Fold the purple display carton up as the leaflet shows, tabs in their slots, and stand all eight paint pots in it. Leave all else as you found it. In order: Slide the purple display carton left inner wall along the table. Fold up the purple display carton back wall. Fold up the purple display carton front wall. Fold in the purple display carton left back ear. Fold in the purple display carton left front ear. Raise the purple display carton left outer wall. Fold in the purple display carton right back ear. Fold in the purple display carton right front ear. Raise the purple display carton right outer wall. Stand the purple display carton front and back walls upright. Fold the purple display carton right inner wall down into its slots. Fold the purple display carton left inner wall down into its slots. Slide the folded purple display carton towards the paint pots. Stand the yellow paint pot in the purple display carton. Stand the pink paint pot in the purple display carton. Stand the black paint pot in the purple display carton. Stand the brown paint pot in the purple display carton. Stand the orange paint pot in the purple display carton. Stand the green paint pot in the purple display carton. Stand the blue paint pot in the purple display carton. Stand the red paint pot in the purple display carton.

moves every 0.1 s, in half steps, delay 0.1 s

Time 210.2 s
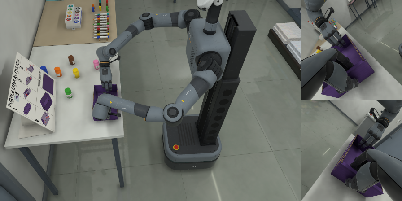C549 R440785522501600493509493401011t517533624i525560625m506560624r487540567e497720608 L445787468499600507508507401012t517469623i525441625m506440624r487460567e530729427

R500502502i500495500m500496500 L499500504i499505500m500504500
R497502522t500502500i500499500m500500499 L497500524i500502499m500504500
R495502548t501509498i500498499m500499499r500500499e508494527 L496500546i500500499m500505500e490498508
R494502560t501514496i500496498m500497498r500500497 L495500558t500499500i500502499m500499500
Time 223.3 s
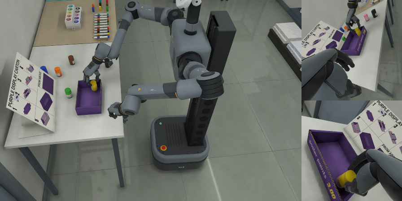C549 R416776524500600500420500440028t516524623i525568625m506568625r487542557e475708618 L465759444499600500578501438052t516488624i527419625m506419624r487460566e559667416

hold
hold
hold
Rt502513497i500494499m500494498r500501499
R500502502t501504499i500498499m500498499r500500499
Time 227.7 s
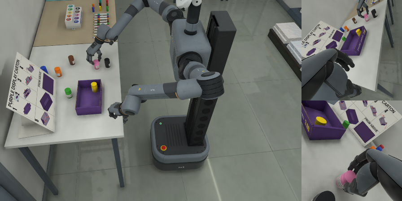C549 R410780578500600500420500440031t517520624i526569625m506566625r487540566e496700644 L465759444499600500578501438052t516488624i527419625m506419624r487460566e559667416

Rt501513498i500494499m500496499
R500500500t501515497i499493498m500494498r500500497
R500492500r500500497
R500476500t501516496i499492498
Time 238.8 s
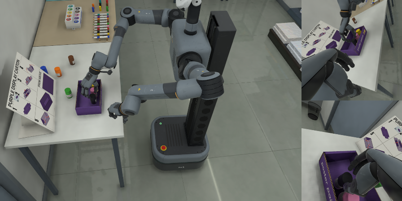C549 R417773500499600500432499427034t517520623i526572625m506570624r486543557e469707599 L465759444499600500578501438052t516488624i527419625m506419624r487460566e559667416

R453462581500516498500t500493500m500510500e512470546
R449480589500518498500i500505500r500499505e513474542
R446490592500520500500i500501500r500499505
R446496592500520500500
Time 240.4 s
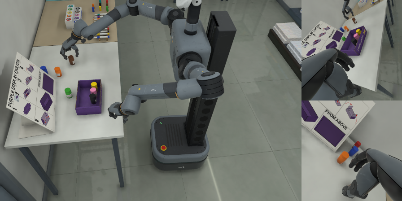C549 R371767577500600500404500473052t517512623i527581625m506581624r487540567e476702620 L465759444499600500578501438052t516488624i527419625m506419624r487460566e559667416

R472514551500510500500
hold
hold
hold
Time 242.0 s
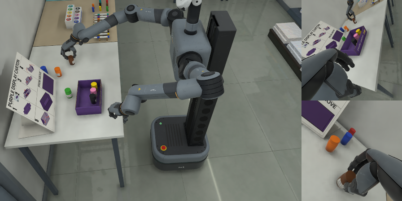C549 R365780588500600500402500479031t516521624i525568625m506570625r487540567e474711614 L465759444499600500578501438052t516488624i527419625m506419624r487460566e559667416

R502504500m500494500
Rt501504499i500495499m500498499
Rt501512498i499492499m500497499r500500498
R500502500t501516497i499491499m500496498r500500497
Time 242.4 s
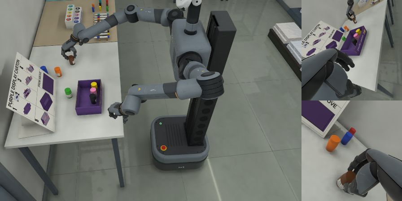C549 R365780588500600500402500479030t517520624i525567625m506566625r487540567e474711614 L465759444499600500578501438052t516488624i527419625m506419624r487460566e559667416

hold
Rr500500497
R500500500t502515497i499491498m500495498r500500497
R500492500t502516497m500494498
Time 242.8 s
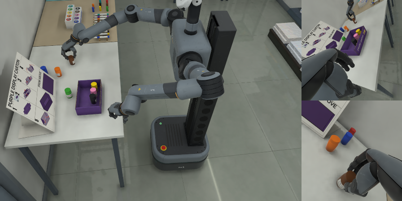C549 R365780588500600500402500479028t516521624i525566625m506566625r487540563e474711614 L465759444499600500578501438052t516488624i527419625m506419624r487460566e559667416

R500478498t502517496i499490497r500500497
R505442489t502518496
R514414476500498500500r500501497e507446524
R527412453500492500500m500493497
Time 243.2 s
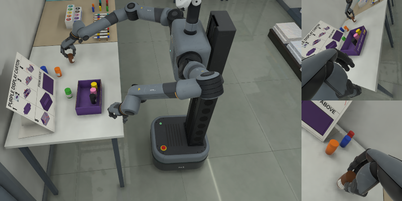C549 R365772587500600500402499479028t516522623i525566625m506566625r487540560e474708616 L465759444499600500578501438052t516488624i527419625m506419624r487460566e559667416

R538430433500486500500t503519496i499489497r500501498
R543454420500484498500r500501499
R545468412500486498500r500501499
R548482406500486500500r500501499
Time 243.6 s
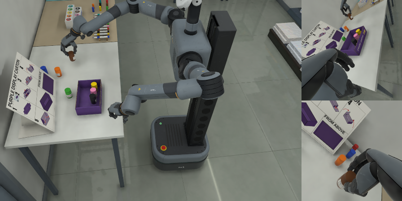C549 R374759572500600500405500470028t516522624i525566625m506566624r487542557e476699621 L465759444499600500578501438052t516488624i527419625m506419624r487460566e559667416

R550490407500484500500e499486496
R552496407500484500500e496488491
R552498407500484500500e493494486
R551500405498484498500e492496482
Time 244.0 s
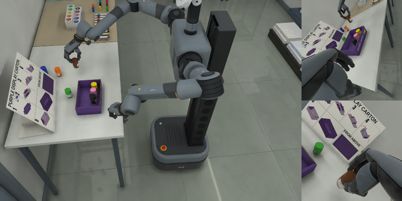C549 R385757552499600501409499459028t516522624i525566625m506566624r486542557e476696620 L465759444499600500578501438052t516488624i527419625m506419624r487460566e559667416

R551500405498486498500
R550500407500486500500
R550504409500484500500
R545524420500484500500
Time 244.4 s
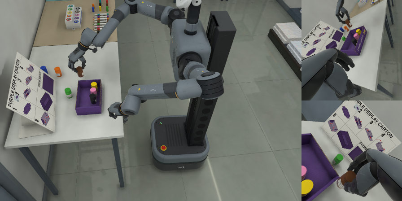C549 R396757532500600500414500449028t516522624i525566625m506566624r486542556e474696615 L465759444499600500578501438052t516488624i527419625m506419624r487460566e559667416

R538550433498484500500
R521574464498488500500e489532475
R505584489500492500500
R500578500500494500500
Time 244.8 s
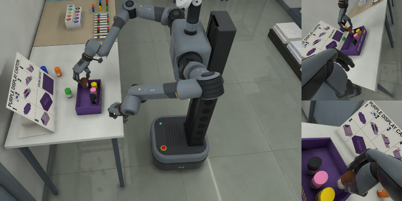C549 R403769520500600500419500441028t516522624i525566625m506566624r486542556e471701609 L465759444499600500578501438052t516488624i527419625m506419624r487460566e559667416

R502562502
R500532502
hold
Rm500494499
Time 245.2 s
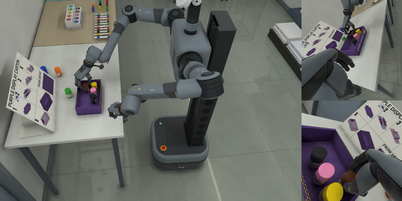C549 R402779521500600500421500439028t516522624i525566625m506566624r486542556e471707608 L465759444499600500578501438052t516488624i527419625m506419624r487460566e559667416

hold
Rt502514497i499491497m500496498
Rt501505499i500497499m500499499
R502504500t500499500i500501500m500501499
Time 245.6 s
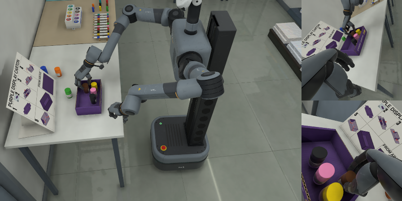C549 R402779521499600500421500439028t516522624i525566625m506566624r486542556e471707608 L465759444499600500578501438052t516488624i527419625m506419624r487460566e559667416

R500502500t500499500i500502500m500502500
R500496500t500499500i500502500m500502500
R500476500t500498500i500503500m500503500
R501454506500502500500t500495500i501507500m500508500r500499502
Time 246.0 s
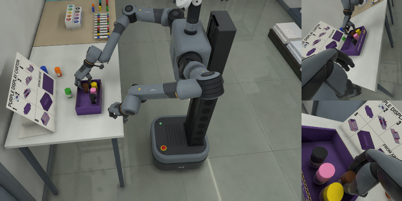C549 R403779521500600500421500439032t516519624i525568625m506568624r486542556e471707608 L465759444499600500578501438052t516488624i527419625m506419624r487460566e559667416

R506442534t501491500i501512500m500512500r500499505
R511444568500504500500t501493500i501511500r500499505e525456561
R513460595500506500500t501497500r500499506e536462574
R515480606500508498500r500499505e544476578
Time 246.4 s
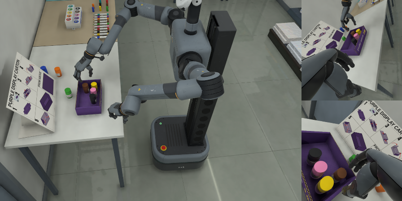C549 R404767530499600500419499441052t517512624i527580625m506580624r487541561e474701615 L465759444499600500578501438052t516488624i527419625m506419624r487460566e559667416

R518496611500508498500t500501500r500499504e550484577
R516500610500508500500e552482569
R518512609500506498500r500500501
R516514600500506498500r500500501
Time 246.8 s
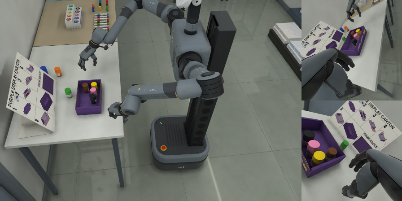C549 R407766553499600500416499446052t517512624i527581625m506580624r487540566e484696632 L465759444499600500578501438052t516488624i527419625m506419624r487460566e559667416

R510512562
R503506521
R500502500
hold
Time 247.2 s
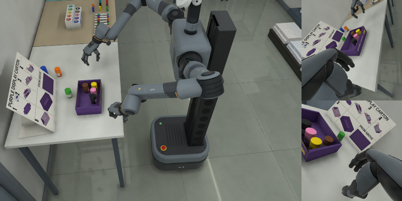C549 R409768564500600500415499448052t517512624i527581625m506580624r487540567e491696639 L465759444499600500578501438052t516488624i527419625m506419624r487460566e559667416

hold
hold
B503500500
B512500500
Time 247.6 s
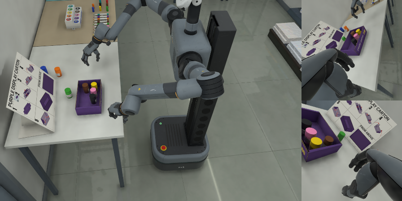C549 R409768564500600500415500448052t517512624i527581625m506580624r487540567e491695639 L465759444499600500578501438052t516488624i527419625m506419624r487460566e559667416

B526500500
B539500500
B549500499
B556500499
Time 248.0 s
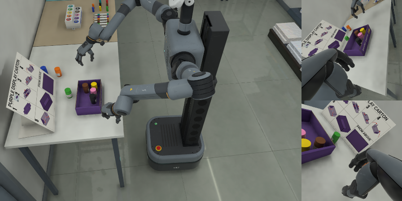C549 R397768563499600500415499448052t517512624i527581625m506580624r487540567e481695638 L453759443499600500578501438052t516488624i527419625m506419624r487460566e549667415

B561500500
B562500500
B560500500
B556500500
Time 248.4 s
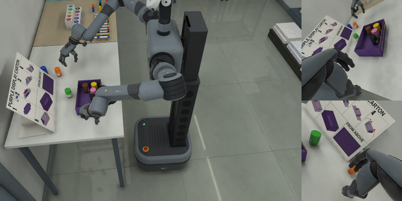C549 R370768561500600500415500448052t517512624i527581625m506580624r487540567e456696636 L427759441499600500578501438052t516488624i527419625m506419624r487460566e524667413

B546500500
B536500500
L506496499500500500500 B523500500
hold
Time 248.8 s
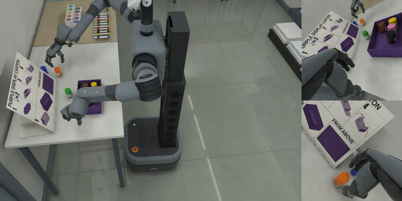C549 R351769560500600500415500448052t517512624i527581625m506580624r487540567e435695634 L407760439500600500578500437052t516488624i527419625m506419624r487460566e503667411

hold
hold
hold
hold
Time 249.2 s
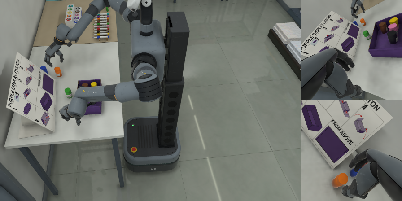C549 R351768560500600500415500448052t517512624i527581625m506580624r487540567e433695634 L408759439500600500578501437052t516488624i527419625m506419624r487460566e501667411

L498502502
hold
hold
hold
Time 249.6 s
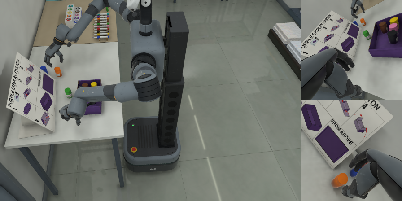C549 R351768560500600500415500448052t517512624i527581625m506580624r487540567e433696634 L407759439500600500578500437052t516488624i527419625m506419624r487460566e501667411

hold
R493522494500498500500t500503500i500497500m500498501
R488544489500496500500t500505500i500495500m500496501
R492552492500496500500t500505500m500495500
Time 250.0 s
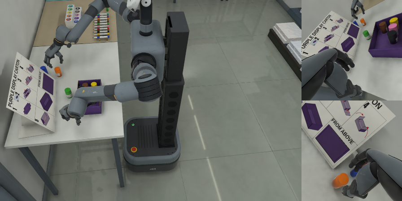C549 R350771559500600500415500447050t517514624i527580625m506580625r487540567e432696634 L407759439500600500578500438052t516488624i527419625m506419624r487460566e501667411

R497546497t500504500i499494500m500494500
R500530500t500504500i499494500m500494500
R500514500t500504500i499494500m500495500
R500504500t500504500i499494500m500494500
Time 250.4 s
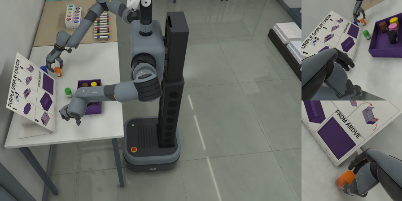C549 R349780558500600500416500446037t517519624i526573625m506572625r487540567e430702632 L407759439500600500578500438052t516488624i527419625m506419624r487460566e501667411

R500502500t500504500i499493500m500494500
R500502500t500505500i499493500m500494500
R500504500t500499500i500499500m500494500
Rt500502499i500496499m500499499
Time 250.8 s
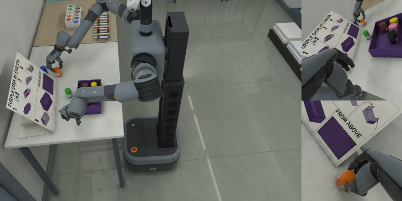C549 R349780558500600500416500446030t517521624i525568626m506566625r487540567e430702632 L407759439500600500578500438052t516488624i527419625m506419624r487460566e501667411

Rt501509498i499493498m500497498r500500499
Rt501517497i499491498m500496498r500500497
Rt501515497
Rt501516497i499491498m500495498r500500497
